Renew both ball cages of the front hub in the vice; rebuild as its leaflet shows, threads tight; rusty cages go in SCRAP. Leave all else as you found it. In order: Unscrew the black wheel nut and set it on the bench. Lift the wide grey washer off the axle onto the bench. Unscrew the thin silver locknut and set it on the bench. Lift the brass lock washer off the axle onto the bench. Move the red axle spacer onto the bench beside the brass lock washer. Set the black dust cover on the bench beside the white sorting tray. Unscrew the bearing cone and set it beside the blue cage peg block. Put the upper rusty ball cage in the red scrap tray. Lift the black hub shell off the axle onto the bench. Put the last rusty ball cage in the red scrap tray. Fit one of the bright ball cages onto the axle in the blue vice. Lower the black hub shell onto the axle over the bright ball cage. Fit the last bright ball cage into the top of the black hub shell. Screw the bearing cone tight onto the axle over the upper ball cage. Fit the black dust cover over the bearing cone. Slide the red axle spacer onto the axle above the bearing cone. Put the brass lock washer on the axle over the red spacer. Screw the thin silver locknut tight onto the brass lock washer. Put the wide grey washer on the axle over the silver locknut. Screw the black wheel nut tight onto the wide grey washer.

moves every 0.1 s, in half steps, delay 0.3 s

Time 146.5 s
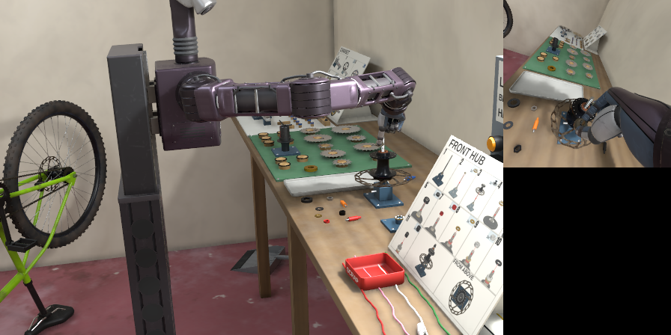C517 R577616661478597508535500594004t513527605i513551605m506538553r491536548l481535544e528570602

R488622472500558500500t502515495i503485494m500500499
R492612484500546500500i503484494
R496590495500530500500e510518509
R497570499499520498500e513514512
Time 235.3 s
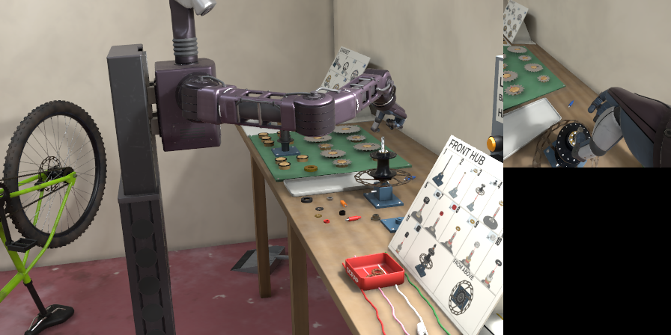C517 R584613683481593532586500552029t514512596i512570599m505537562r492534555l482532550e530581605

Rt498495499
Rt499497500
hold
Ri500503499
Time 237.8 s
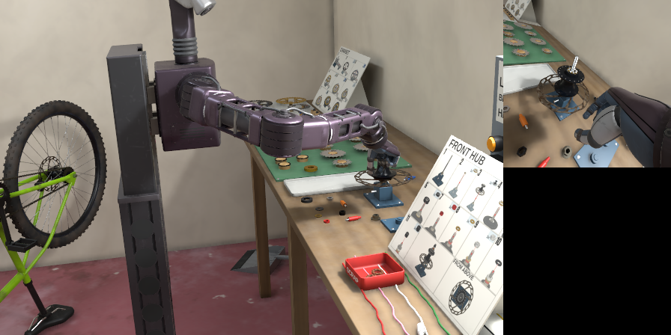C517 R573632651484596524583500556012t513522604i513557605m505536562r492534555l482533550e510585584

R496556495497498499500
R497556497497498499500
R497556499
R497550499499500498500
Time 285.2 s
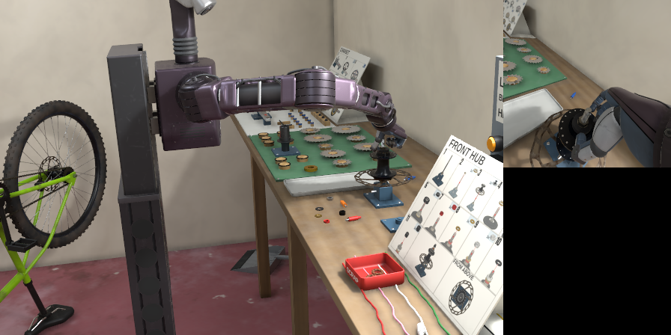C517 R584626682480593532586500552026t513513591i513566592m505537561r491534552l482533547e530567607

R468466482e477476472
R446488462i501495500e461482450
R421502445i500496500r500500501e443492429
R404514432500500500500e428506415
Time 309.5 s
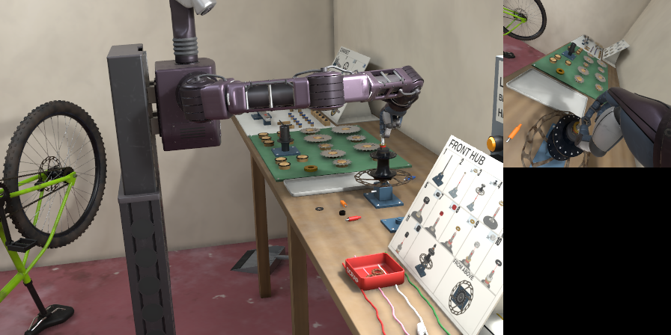C517 R583619683483598501501500600006t515525590i515550592m506537555r492535548l482534544e538572624

R497508499498540501500
R499502498498576501500e475466437
R499500496499592498500
R499500498501592497500
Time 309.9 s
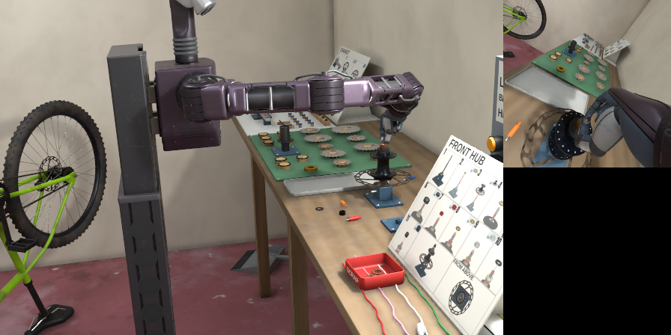C517 R584623683483598501502500600006t515525590i515550592m506537555r492535548l482534544e538574624

R499500498502582499500e479422488
R497500499502570499500
R497500499500560500500
R497500499500558500500e492436537
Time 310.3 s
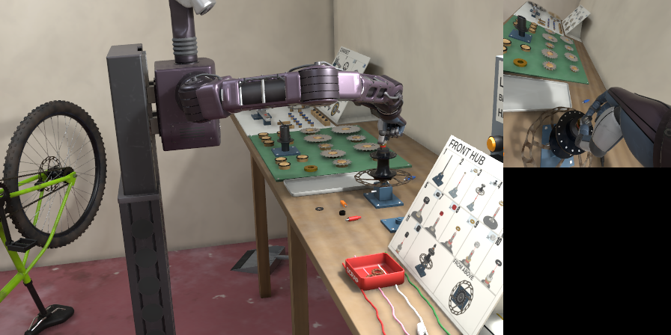C517 R584623683486599509557501582006t515525590i515550592m506537555r492535548l482534544e533565613

R496500499499564503500e498476518
R497500499501568502500e506514498
R499500496501574497500e511534494
R497500497499588498500e520544508
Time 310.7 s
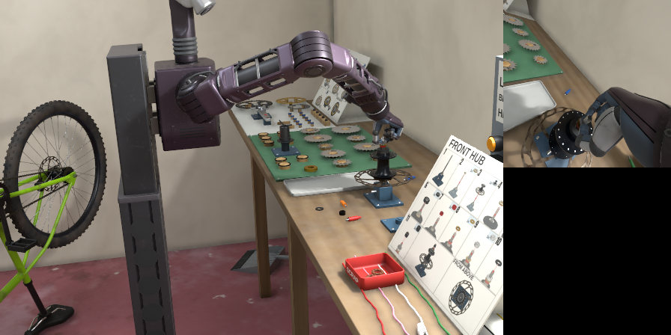C517 R584623682492599515587500548006t515525590i515550592m506537555r492535548l482534544e530548618

R496500499500604500500
R496500499500618500500e526500586
R494500500498620501500t500502500e515466622
R494500502497588499500t500501500i500498499e503460605
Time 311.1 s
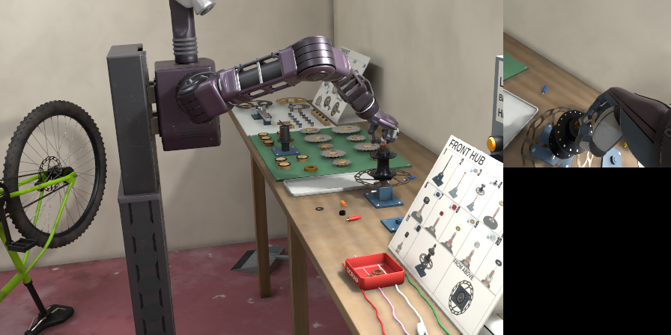C517 R584623682500598517600500499006t515525590i515551592m506537555r492535548l482534544e532553619

R496498501499544498500t500500499i500501500
R497500499500510500500t500498499i500503500
Rt500495501i500505500
Rt498488500i498515499m500500503r500500502l500500501
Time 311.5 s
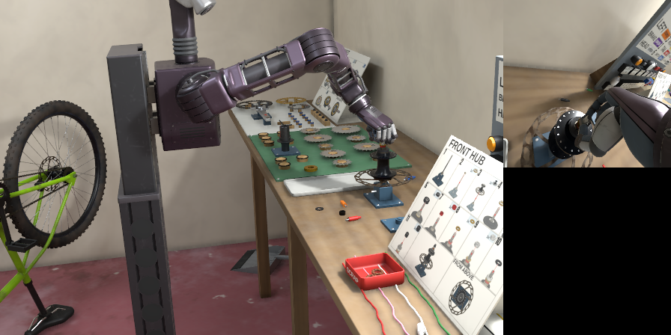C517 R583623682512598512572500430006t515525591i515550592m506537555r492535548l482534544e535549638

Rt497479504i497519502m500500505r500499504
Rt498486502i498515502m500500505r500499503l500499505
Rt499493502m500500504
Rt500501500m500500503r500500502l500500502
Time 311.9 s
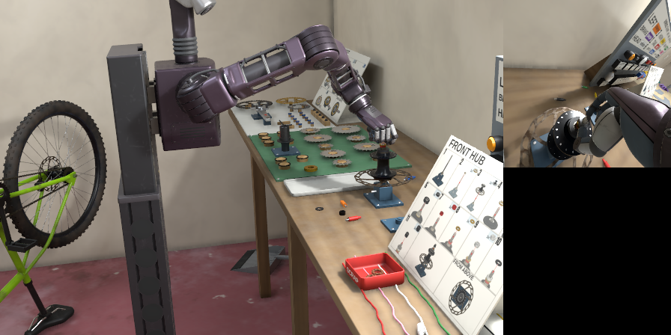C517 R583623681513598512568500427015t514519591i515557592m506537555r492535549l482535544e535548640

Rt500501501i500502502
Rt501497506i500506507
Rt501490510i499512510l500500501
Rt501486509i500513508r500500501l500499502
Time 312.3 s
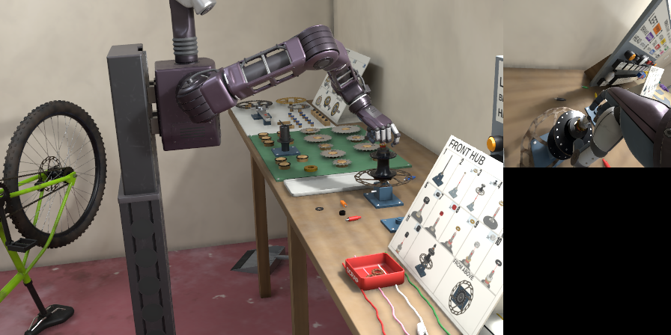C517 R583623681513598512568500427035t513506593i513572594m506537561r492534553l482534548e535548640

Rt501488504i501510503r500500502l501499502
Rt499494500
Rt499497499
hold
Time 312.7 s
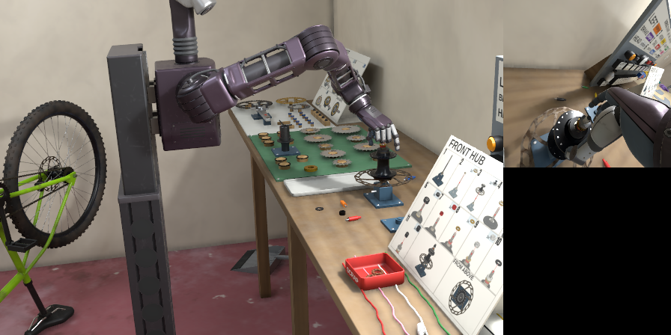C517 R583623681513598512568500427055t514494604i512587604m506537562r492534554l482533549e535548640

Rt500502501i500498501
R499490504492466501500t500517501i500489501
R499478509480418505500t500516501i500489501
R496478508477386508500i500487500e488502424
R498488505479380512500t500509499i500488500e491526410
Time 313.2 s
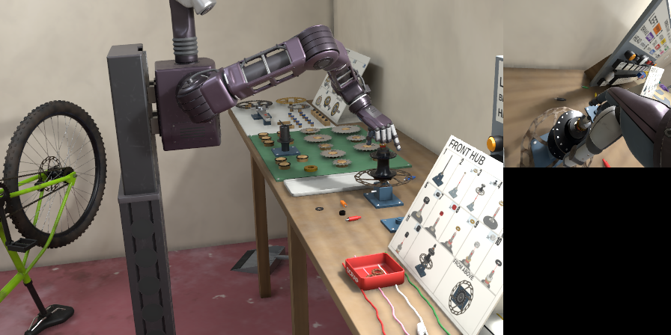C517 R583623681513598512568500427060t513490603i513589604m506537562r492534555l482533550e535548640

R501496485486412509500t500514500i500487500
R504498464495456504500t500515500i500487500
R499498468i500488500e488514455
R497498484t500508500i500489500
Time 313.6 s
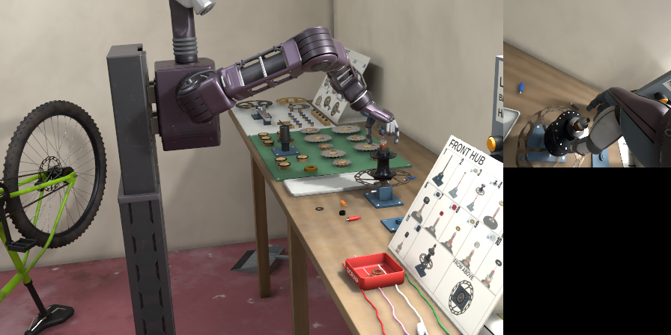C517 R583620682502600502599499487035t513507604i513573605m506537562r492534555l482533550e533549627

Rt500501499i500496499
Rt500499500i500499500
Rt500501500i500498500
Rt500506499i500494499m500500499r500500499l500500499
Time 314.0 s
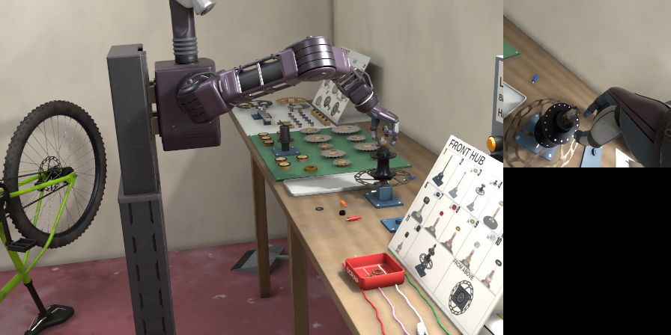C517 R583620677500600500600500507013t513522605i513558605m506537562r492534555l482533550e531552618

Rt500501500i499500500r500499500l500499500
Rt500502500i500499500m499500500
Rt500498501i500502501m499500501l500500501
R499498503t500502500i500498500
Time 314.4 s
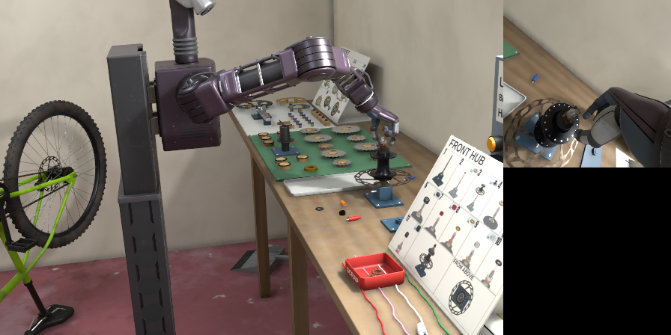C517 R583620677500600500600500506009t513523604i513554605m506537562r492534555l482533550e531552618

R507498519t500500501i499500500m500500501
R518498540t500501500
R507500555i500501500
R484500557499500498500
R466498531
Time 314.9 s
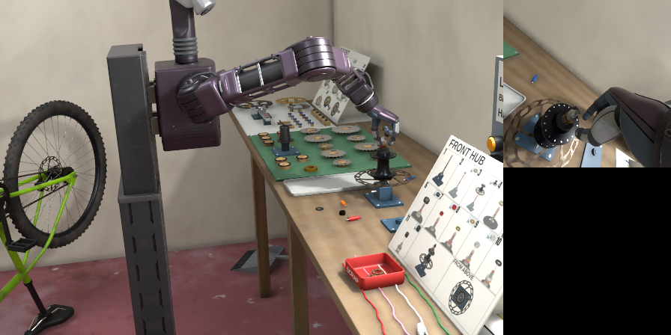C517 R584620677500600501600500506007t513525604i513553605m505537562r492533555l482533550e532552619

R467498486t507506499
R485498452t502501500e484494455
R512500443e486498460
R525502470t499499500i499493499
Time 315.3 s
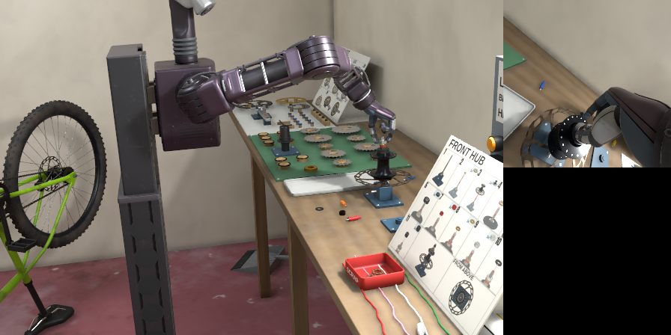C517 R583620686500600500600500506009t511523605i513554605m505537562r492533555l482533550e534552626

R529498517
R510500554i500499500
R483500561
R466498531t506504500
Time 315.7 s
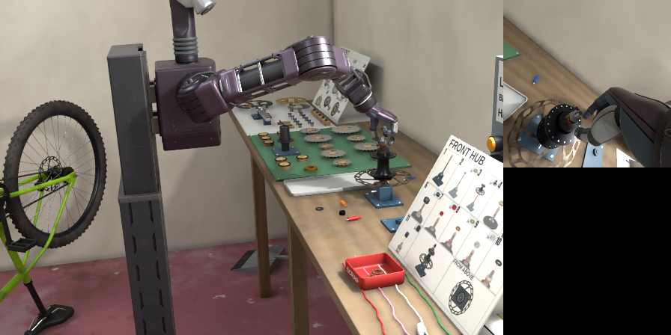C517 R584620678500600501600500506009t513525605i513555605m505537562r492533555l482533550e532552619

R467498484t507506500
R486498450t502502500e484496455
R512500443e486500460
R527502469t499499500e497502491
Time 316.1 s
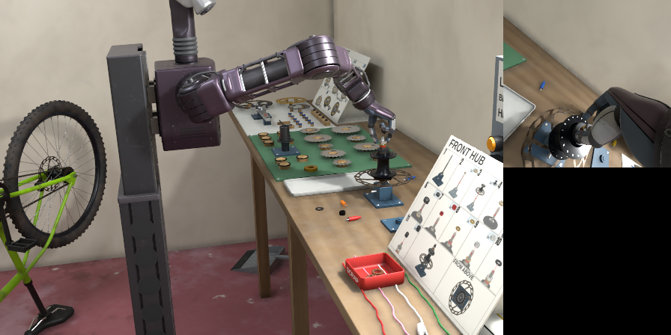C517 R583620687500600500600500506010t511523604i513554605m505537562r492533555l482533550e534552626

R528498518i499496499
R510498554i500499500
R483498561
R468498530t506503500
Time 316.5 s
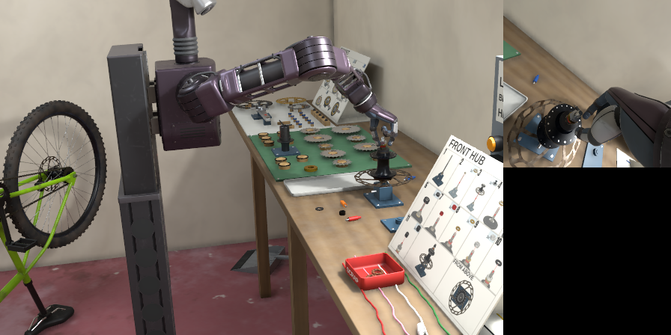C517 R584620678500600501600500506008t513525604i513555606m505537562r492533555l482533550e532552619

R467500484t507506500
R486500450t502502500
R512500443e485498459
R525500470e497500491
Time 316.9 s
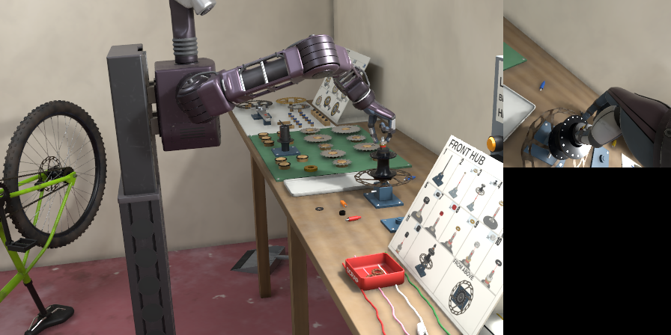C517 R583620687500600500600500506010t511523605i513554606m505537562r492533555l482533550e534552626

R528496520i499496499
R511500555i499499500
R485500560
R468498530
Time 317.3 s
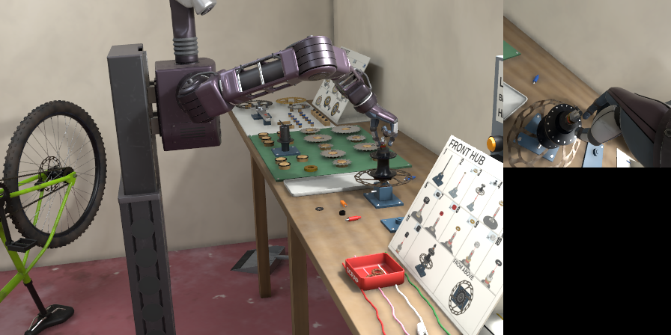C517 R584620678500600501600500506008t513525605i513555606m505537562r492533555l482533550e532552619

R466500487t506506499
R485500450t501502500
R512498443e485498459
R527500467i500494498
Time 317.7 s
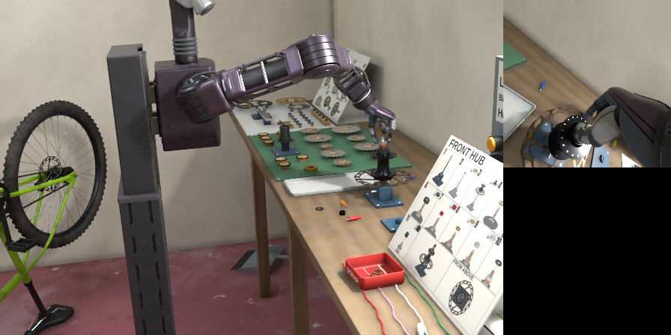C517 R583620687500600500600500506010t512523605i513554606m505537562r492533555l482533550e534552626

R528498518
R510500554t500499500
R485500560
R468498530t506503500
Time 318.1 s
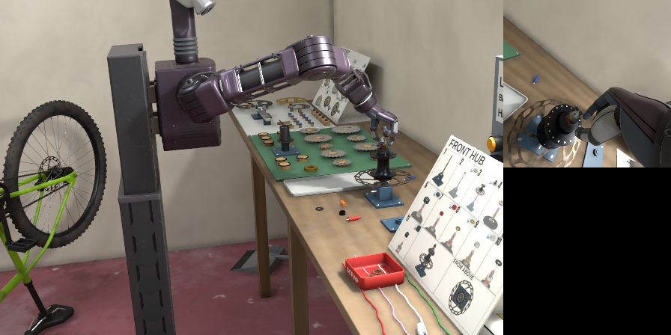C517 R584620678500600501600500506008t513525605i512555606m505537562r492533555l482533550e532552619

R466500487t507506499
R485500452t502502500i500501501e484494455
R512498443e485498459
R518500449t499500500i498494499
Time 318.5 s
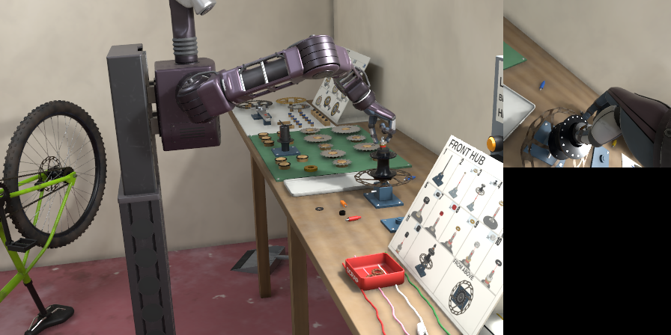C517 R583620687500600500600500506010t511523605i513553605m505537563r492533555l482533550e534552626

R508498476t499500500i499496499
hold
hold
hold
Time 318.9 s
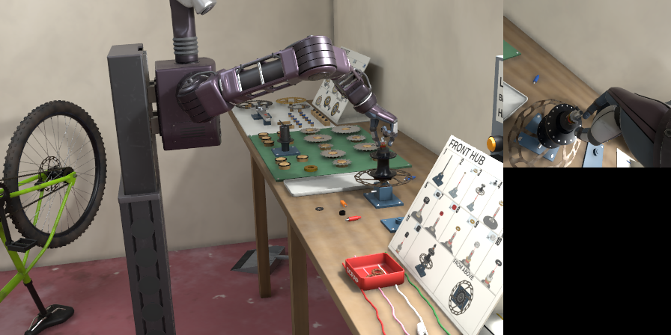C517 R583620677500600500600500506009t513525605i513555606m505537563r492533555l482533550e532552618

R511500524
R519500546
R502500561
R476498553
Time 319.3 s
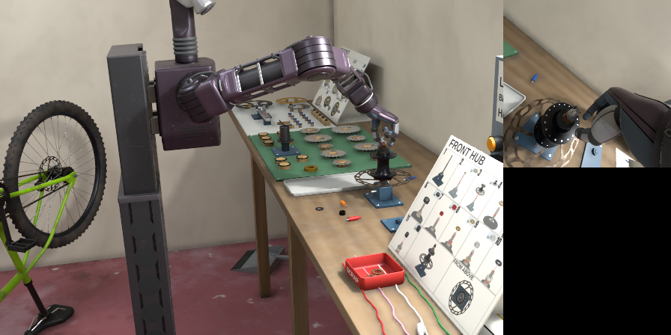C517 R583621677500600500600500506008t513525605i513554605m505537563r492533555l482533550e531552618

R464498519
R470498475t505504499e486490467
R495498444t501501499e482492455
R519500445
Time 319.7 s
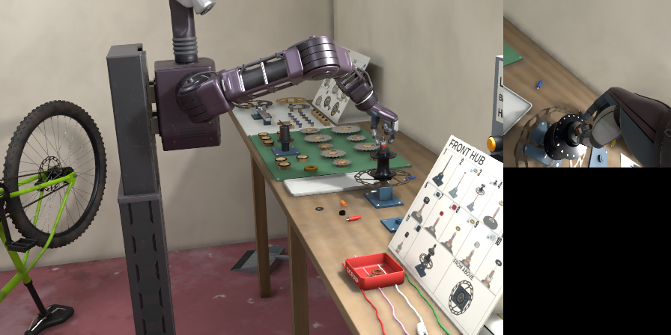C517 R584621686500600500600500506011t509521605i513554605m505537562r492533555l482533550e534552626

R528500482i500493499
R525500529i500498500
R502500561t500500501
R477500555
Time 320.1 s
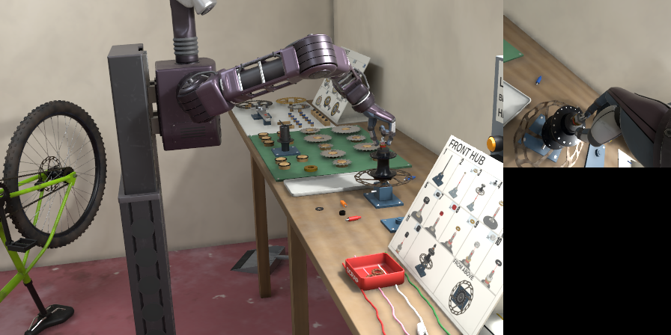C517 R583621679500600500600500506009t513525604i512556606m505537562r492533555l482533550e532551620

R464498519t507505501
R472500474t505504500
R493498445t501501500e484494455
R519500445
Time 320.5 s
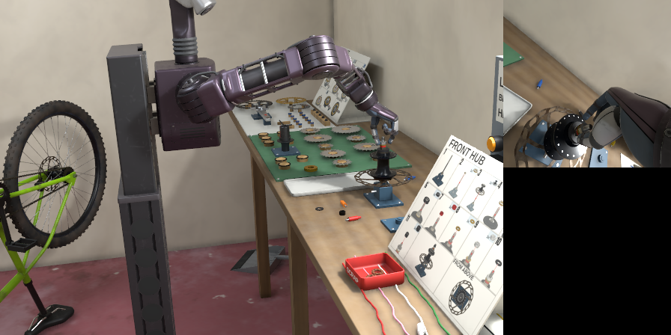C517 R584621686500600500600500506012t509521605i513554606m505537562r492533555l482533550e534552626

R526500484i500493498
R526500531i500498499
R502498561
R477498555
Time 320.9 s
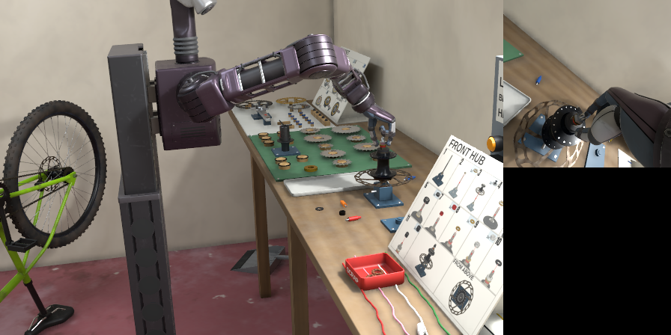C517 R583621679500600500600500506009t513525605i513556606m505537562r492533555l482533550e532551620

R466498516t507505499
R471500472t505504499
R493500445t502501499e482492455
R517500445t501500500e486496467
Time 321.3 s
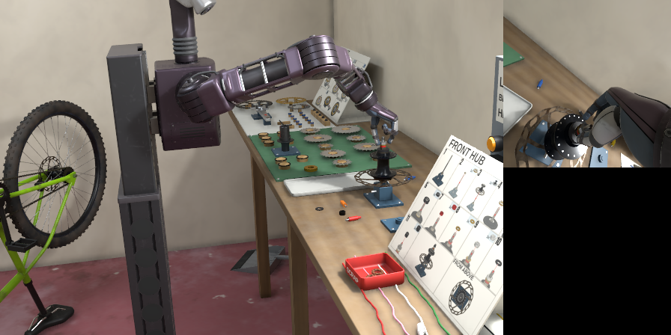C517 R584621686500600500600500506011t509521605i513554605m505537563r492533555l482533550e534552626

R528500484i500493499e502506499
R526498531e515508535
R504500558i500499500
R477498555
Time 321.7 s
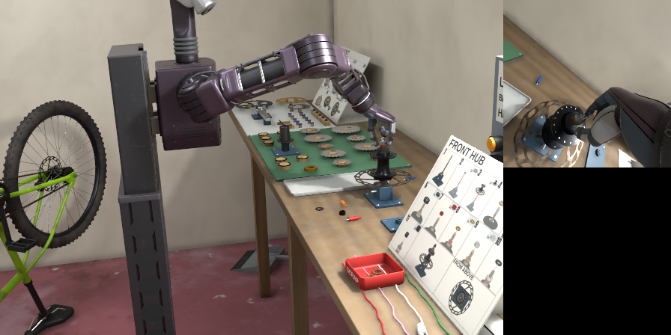C517 R583621679500600500600500506009t513525604i513556605m505537562r492533555l482533550e532551620

R464498519t507505500
R472500474t505504500
R493500445t501501500
R519500445i499499500
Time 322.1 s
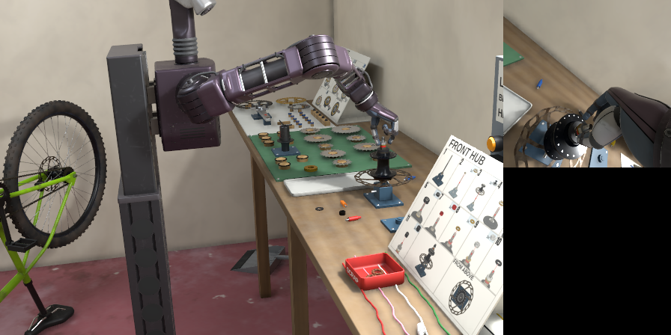C517 R584621686500600500600500506011t509521605i513554605m505537562r492533555l482533550e534552626

R528500482i500494499e501500502
R526498531i500498500
R502498561
R477500555
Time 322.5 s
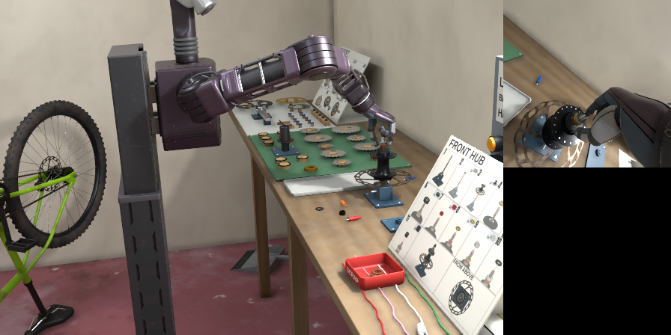C517 R583621679500600500600500506009t513525605i513556606m505537562r492533555l482533550e532552619

R464498519t507505500
R472500474t505504500
R493498445t502501500
R515500442t501496500i499503499
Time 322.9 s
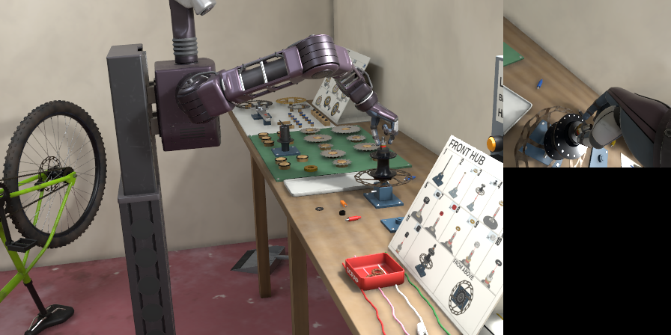C517 R584621686500600500600500506012t509521605i513554606m505537562r492533555l482533550e534552626

R516500461e492500477
R506500487498498501500
Ri500501500
hold
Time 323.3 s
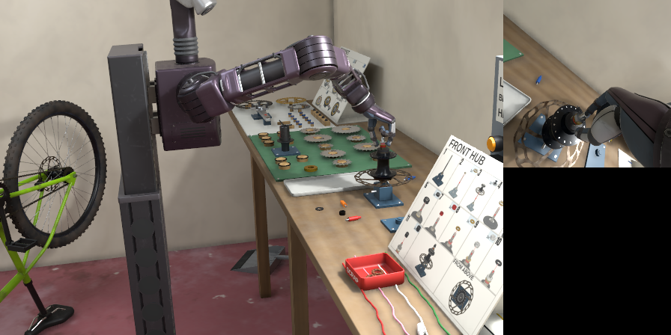C517 R583621679500600500600500506010t513524605i513556606m505537562r492533555l482533550e532552619

R498498501
hold
hold
R496498525500454500500
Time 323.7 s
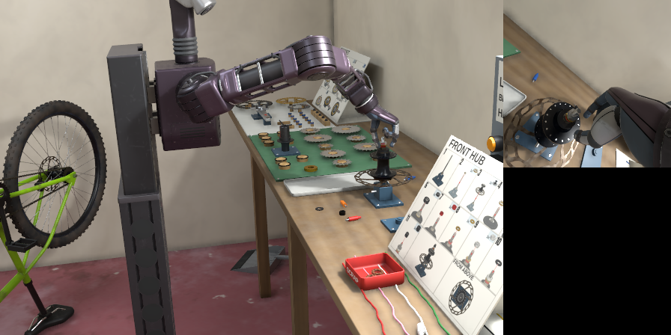C517 R584621677500600500600500507014t513521605i513558605m505537563r492533555l482533550e532551619

R494498544500410500500e496510482
R497498533500398500500
R499498515502408499500
R499498504502416499500e503562465
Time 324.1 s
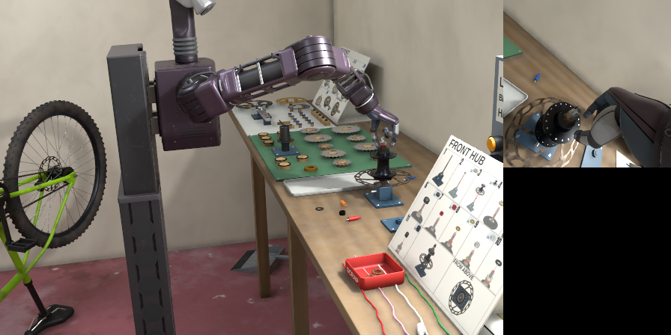C517 R583621678500600499598501518014t513521605i513558605m505537563r492533555l482533550e531552618

R501498502502416499500e509590471
R500500500500414500500e513602489
R498500501502426499500t500505500i500496500e512584504
R497500503502458499500
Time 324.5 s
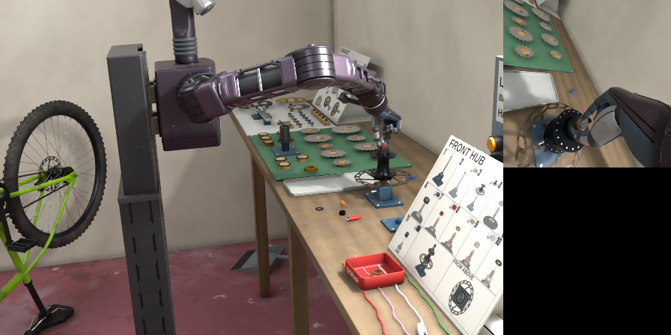C517 R583621683500600499566501575014t513521605i513558605m505537563r492533555l482533550e531558613

R497498503t500505500i500496500
Rt500505500i500495500
Rt500499500
Rt500501500i500498500
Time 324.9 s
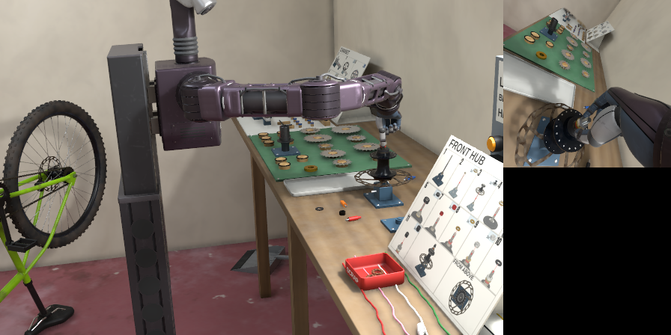C517 R583621682500600500524500597010t513524605i513555605m505537562r492533555l482533550e534574612

Rt501511496i502489496m500500499r500501499l500500499
Rt502524491i504478491m500500497r500500498l500500498
Rt504532485i506471484r500500497
Rt504530486m500500497l501500498
R498498501500516500500t504530485i506471484m500500497r500500498l501500498
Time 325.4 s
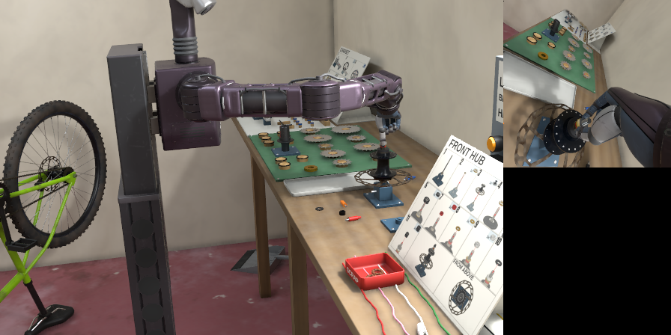C517 R583621682500600500524500597005t513527604i513552605m505537562r492534555l482533550e534574612

R500498500500550500500r500500498
R499498498500578500500m500500497r500500498l500500498
R499498498500590500500
R499500498500592500500i505471485m500500497r500500498l500500498
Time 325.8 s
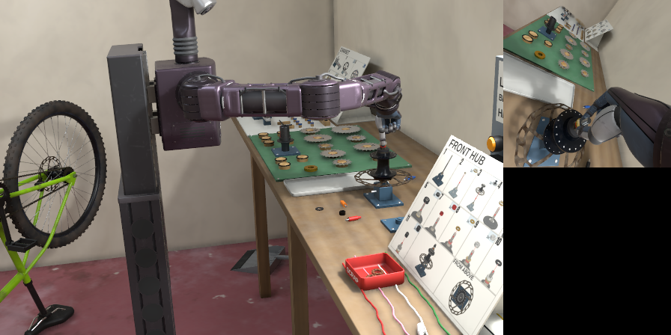C517 R583621682500600500532500595003t513528604i513551605m505537558r492533552l483533547e533574612

R499500496500592500500
R499498496499590498500e510478528
R499498496499580498500m500501498r499501498l500501499
R499500496500574500500
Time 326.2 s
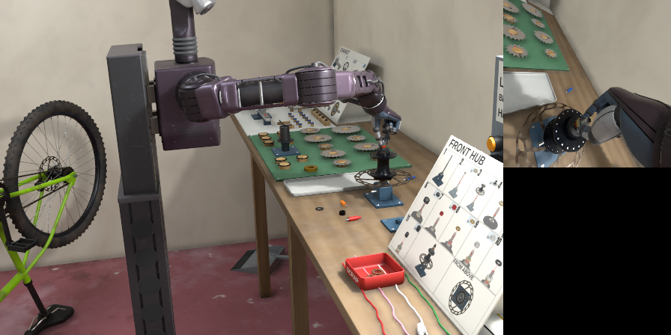C517 R583621682499600500581501559003t512529604i514552605m505537555r492533550l482533545e532566610

R499500496500570500500e515482548
R497500497498570501500e513462561
R497498497498570501500t508529485r500501499l500501499e509446573
R496498495498560501500e504452566
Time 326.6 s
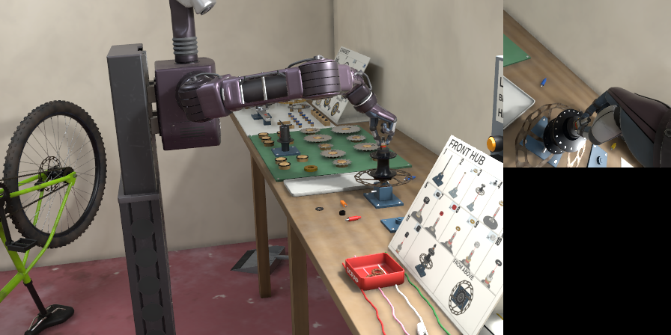C517 R583621682500600501600500507003t510529604i515551605m505538553r492534548l482534544e534563616

R496498495498534501500
Rt511530485i504472485r500501500
hold
hold
